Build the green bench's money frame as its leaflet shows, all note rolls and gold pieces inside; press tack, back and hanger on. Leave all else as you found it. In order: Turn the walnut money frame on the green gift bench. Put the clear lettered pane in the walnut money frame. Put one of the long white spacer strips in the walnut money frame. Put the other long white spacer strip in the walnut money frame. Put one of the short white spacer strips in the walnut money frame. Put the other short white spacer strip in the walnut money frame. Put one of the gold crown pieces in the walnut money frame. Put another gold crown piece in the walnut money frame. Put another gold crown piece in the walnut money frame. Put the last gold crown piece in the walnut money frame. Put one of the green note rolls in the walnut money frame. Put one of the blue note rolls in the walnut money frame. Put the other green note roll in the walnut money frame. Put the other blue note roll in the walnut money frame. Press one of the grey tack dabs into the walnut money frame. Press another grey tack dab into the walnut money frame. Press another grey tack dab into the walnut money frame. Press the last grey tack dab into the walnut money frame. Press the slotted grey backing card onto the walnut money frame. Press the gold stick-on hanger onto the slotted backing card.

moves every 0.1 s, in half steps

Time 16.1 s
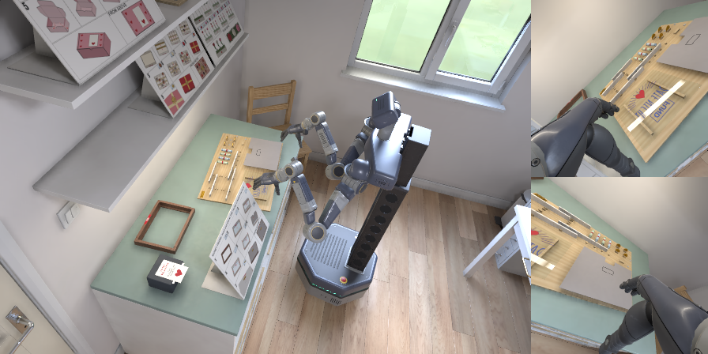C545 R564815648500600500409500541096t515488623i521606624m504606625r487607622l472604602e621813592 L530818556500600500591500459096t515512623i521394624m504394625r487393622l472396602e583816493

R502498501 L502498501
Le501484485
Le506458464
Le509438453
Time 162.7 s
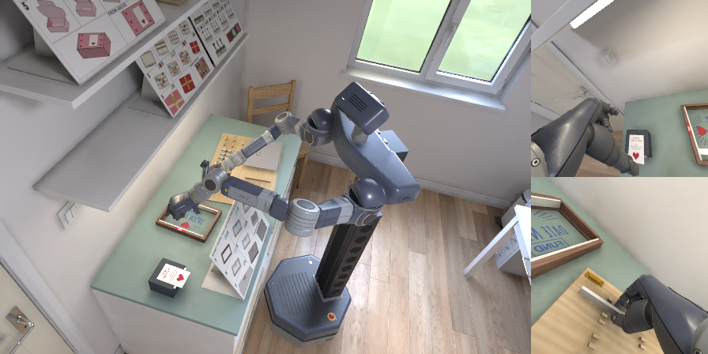C545 R459844584495600501401495515000t515537625i516556626m506544574r490540566l478539559e549760618 L445751458496599513599502517064t515507625i515399625m506456574r491460566l479460560e544699418

Rt500502499i500497499
Rt501506497i501493497m500500499r500501499l501500499
Rt501509496i502490496m500500497r500500497l501500497
Ri501491497
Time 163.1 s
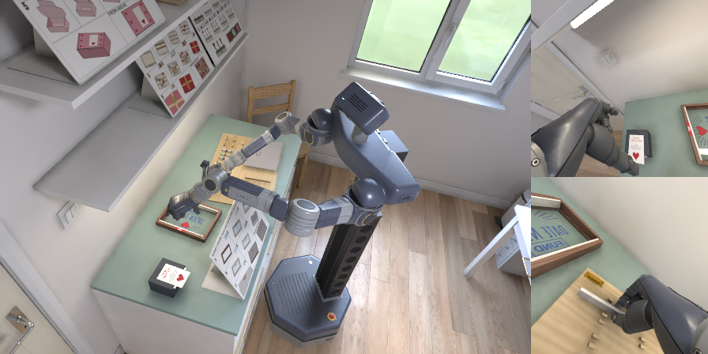C545 R459844584495600501401495515000t515537624i516554626m506544573r490540565l479539558e549760618 L445751458496599513599502517064t515507625i515399625m506456574r491460566l479460560e544699418

Rt501509497i501492497m500500497r500500497
Rm500500497r500500497l501501498
Rm500500497l501501498
Rm500500497r500500497l500501498
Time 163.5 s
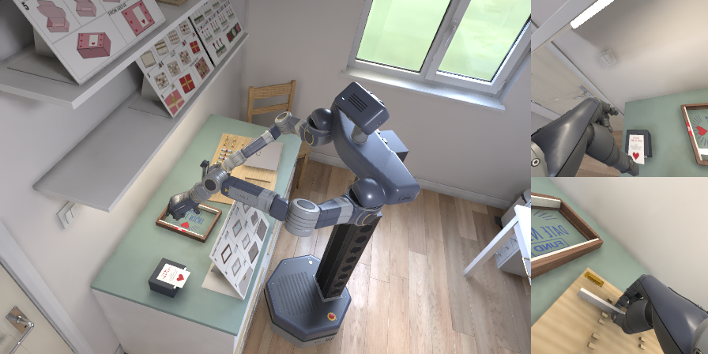C545 R459844584495600501401495515000t515538624i516554625m506544569r490540561l479540555e549760618 L445751458496599513599502517064t515507625i515399625m506456574r491460566l479460560e544699418

hold
R503494499m500500497r500501497l500500498
R503484499
R503472499m500500497r500501498l500501498
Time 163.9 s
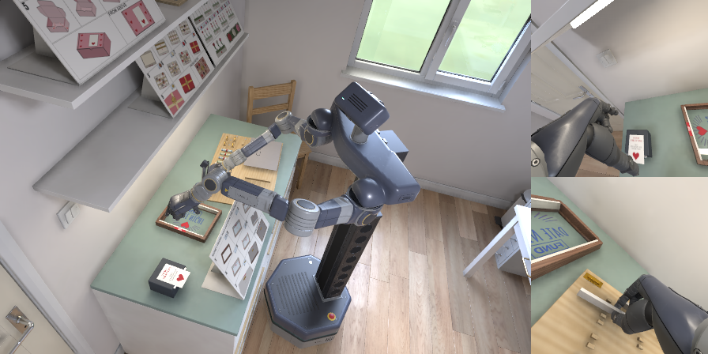C545 R459842584495600501401495515000t515538624i516554625m506544566r490541558l479540553e549759618 L445751458496599513599502517064t515507625i515399625m506456574r491460566l479460560e544699418

R501462498e493474510
R501460485498500499500m500501497r499501499e484472506
R499466464500498496500
R496474438500494491500
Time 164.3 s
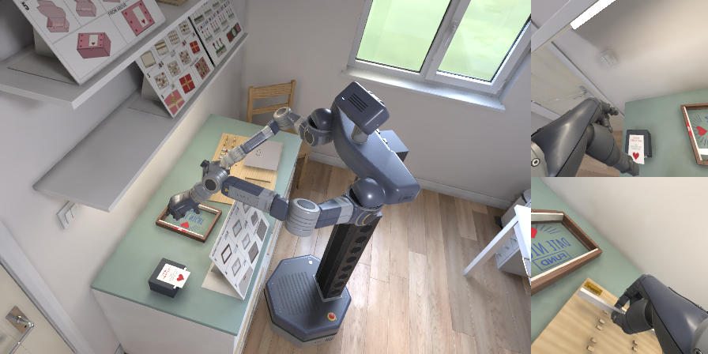C545 R459834579497600500401497514000t515538624i516554625m506545563r490541557l478541552e547754620 L445751458496599513599502517064t515507625i515399625m506456574r491460566l479460560e544699418

R493482417499492488500r500501499l500501499
R490486405499492488500e432492461
R490490400500492487500e429492453
R491492403500492487500e434494449
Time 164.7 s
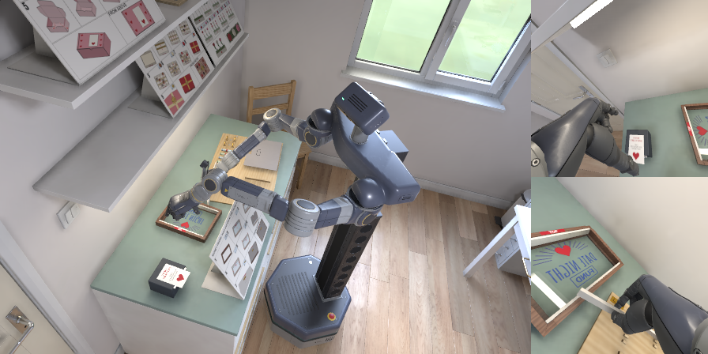C545 R457832559507600500401507508000t515538624i516554625m506545563r490542556l478542551e533752612 L445751458496599513599502517064t515507625i515399625m506456574r491460566l479460560e544699418

R491494403500492487500e435496441
R491498403499492488500e439500436
R491500401499492488500e443502429
R491502403499492488500e447502424
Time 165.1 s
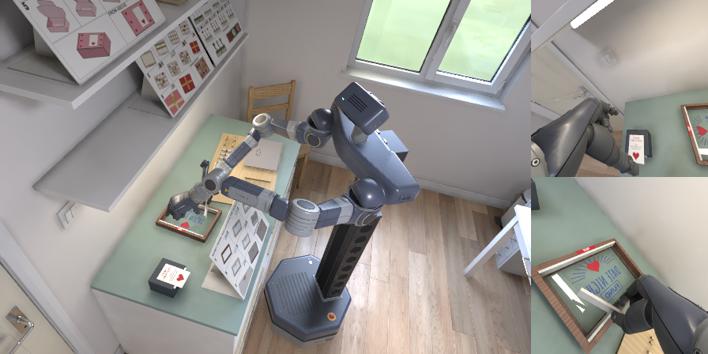C545 R454832537517599500401517502000t515538624i516554625m506545563r490542556l478542551e520752599 L445751458496599513599502517064t515507625i515399625m506456574r491460566l479460560e544699418

R493504408499492488500e453502422
R494502424500492491500
R496500447499494493500
R499500469500498496500
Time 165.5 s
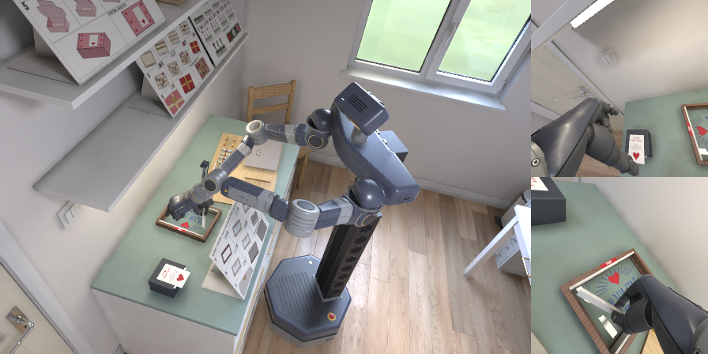C545 R453833522524597501403524497000t515538624i516554625m506545563r490542556l478542551e512752585 L445751457496599513599502517064t515507625i515399625m506456574r491460566l479460560e544699418

hold
hold
hold
hold
hold
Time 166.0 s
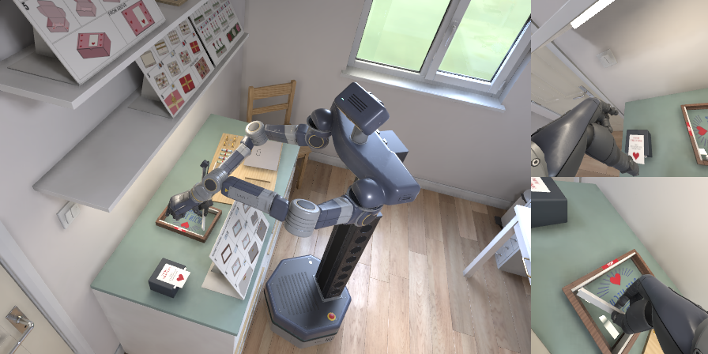C545 R453833522524597501403524497000t515538624i516554625m506545563r490542556l478542551e512752583 L445751457496599513599502517064t515507625i515399625m506456574r491460566l479460560e544699418

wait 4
R502498501
hold
hold
R503514499501504503500
R503528499503510504500
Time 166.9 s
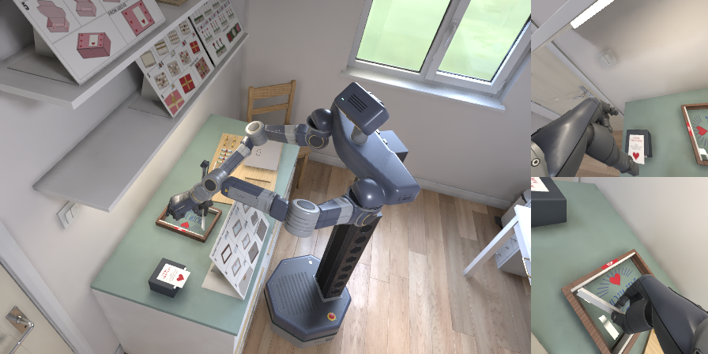C545 R453834522523597501403523498000t515538624i516554625m506545563r490542556l478542551e512753583 L445751457496599513599502517064t515507625i515399625m506456574r491460566l479460560e544699418

R503534499501508503500
R503532499499504502500
R504528500499506497500
R507524499499512493500
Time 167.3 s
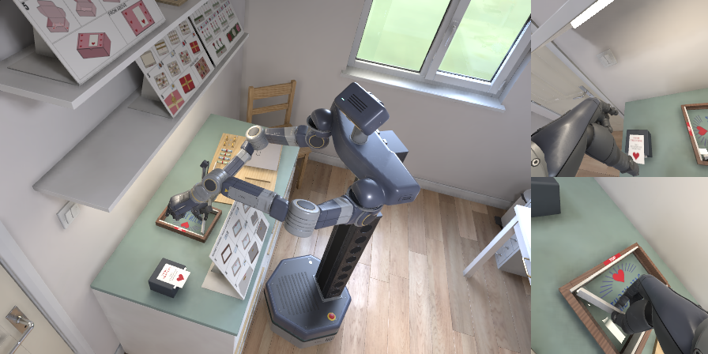C545 R453842522524597500403524504000t515538624i516554625m506545563r490542556l478542551e513757580 L445751457496599513599502517064t515507625i515399625m506456574r491460566l479460560e544699418

R510514498500520487500e493504472
R514508498500526482500e490500469
R512502497499528479500
R512502497496526476500
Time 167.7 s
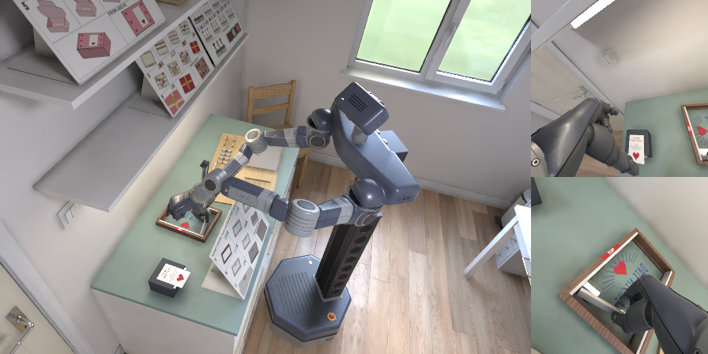C545 R455844521535593493409536521000t515538624i516554625m506545563r490542556l478542551e511758575 L445751457496599513599502517064t515507625i515399625m506456574r491460566l479460560e544699418

R512504499494524475500
R511504501494522475500
R509502500496516480500
R507502499497510488500t501506499i501493498r500501500
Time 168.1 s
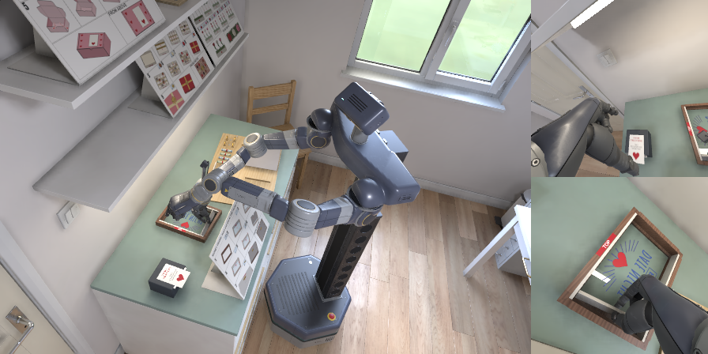C545 R458845520549585483421552532000t515538624i516554625m506545563r490542556l478542551e511759569 L445751457496599513599502517064t515507625i515399625m506456574r491460566l479460560e544699418

R506500501497506492500t500502499i500498499
R504496500499502497500t500499500i500501500r500499500
R505492498t500498500i500502500r500499500
R505490498t500497500i499503500
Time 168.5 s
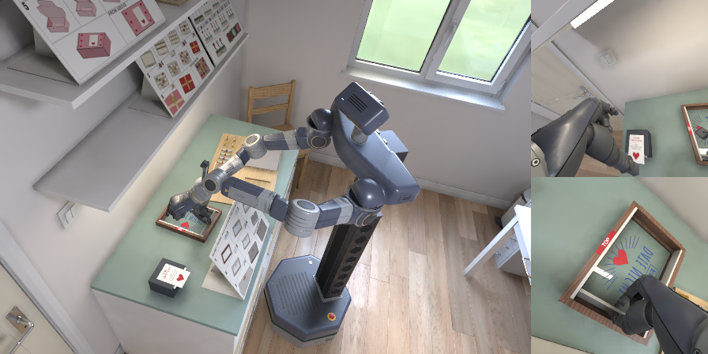C545 R459845520552583481424555534000t515536624i516556626m506545563r490542556l478542551e511760568 L445751457496599513599502517064t515507625i515399625m506456574r491460566l479460560e544699418

R507490499t500496500i499504500
R508490497i499505500m500500502r500499502l500499501
R511494496t500492501i499506500m500497504r500499506l501497503
R511500496t501492501m500499507l500499503
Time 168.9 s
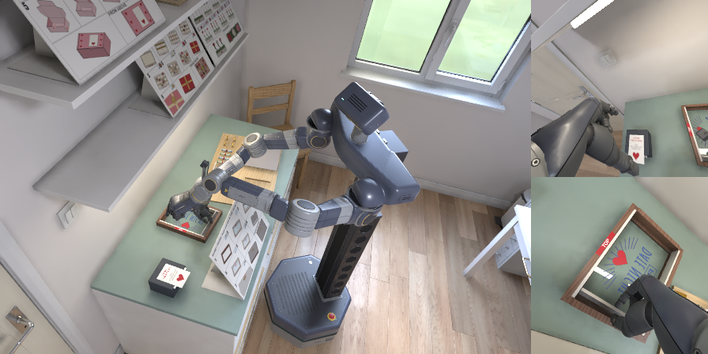C545 R460843519551584481424555534006t515532624i515561626m506544565r490541558l478541552e511759570 L445751457496599513599502517064t515507625i515399625m506456574r491460566l479460560e544699418

R512502497t501497500m500497505l501499505
R512502497m500500506r500500502l500499504
R512500499t500502500m500500505r500500502l500500503
R510498498r500500502l500500502
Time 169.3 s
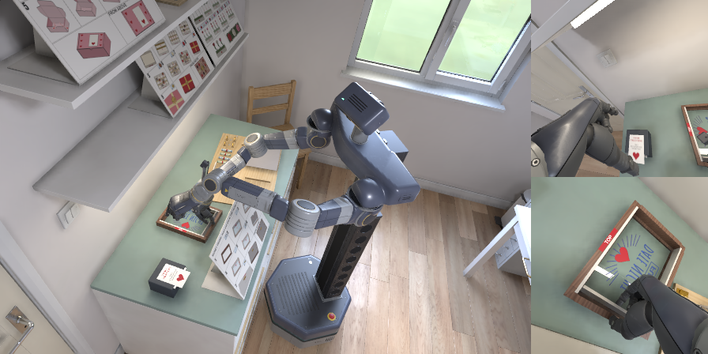C545 R462844519551584481424555534009t516529624i515564626m506543572r490541563l478539557e511760571 L445751457496599513599502517064t515507625i515399625m506456574r491460566l479460560e544699418

R511498496r500500502
R511498496t499500500m500501501r500500502
R507498499l501500501
R504496502r500500501
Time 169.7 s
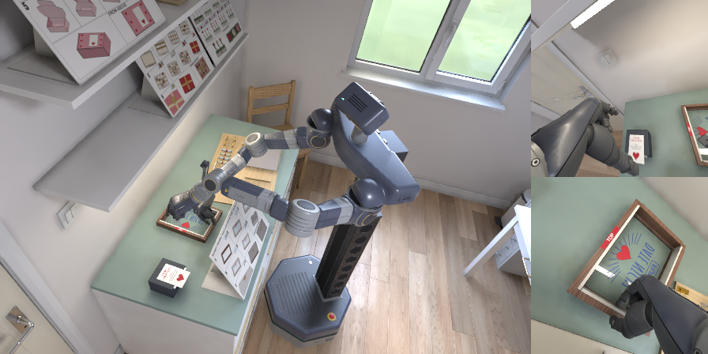C545 R463844518551584481424555534009t515530625i515564626m506543574r490541565l478540558e512760571 L445751457496599513599502517064t515507625i515399625m506456574r491460566l479460560e544699418

R496494505
R488488506l500499501
R492478503
R497468501e491480505
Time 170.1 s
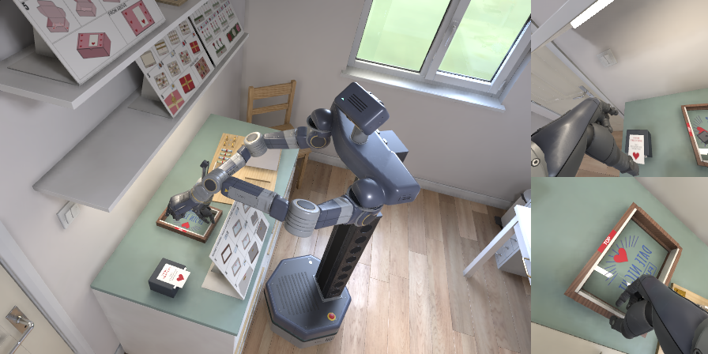C545 R461841519552584481424555534009t515530624i515564626m506544574r490541566l479539560e511759572 L445751457496599513599502517064t515507625i515399625m506456574r491460566l479460560e544699418

R502468501
R502472501
R503484499
hold
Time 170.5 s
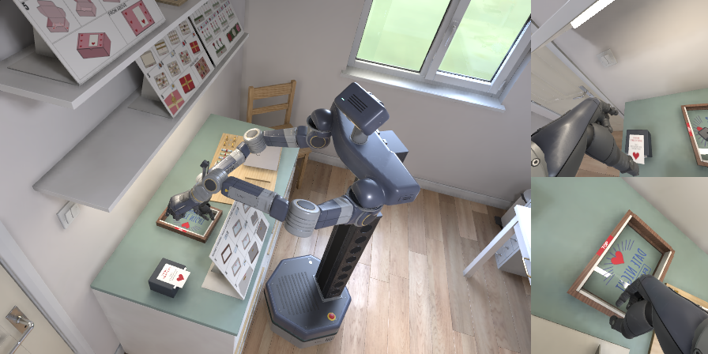C545 R461836519551584481424555534009t515530624i515564626m506544574r490541566l479539560e510756574 L445751457496599513599502517064t515507625i515399625m506456574r491460566l479460560e544699418

hold
hold
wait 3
R502496519500498504500
R501494540503496508500
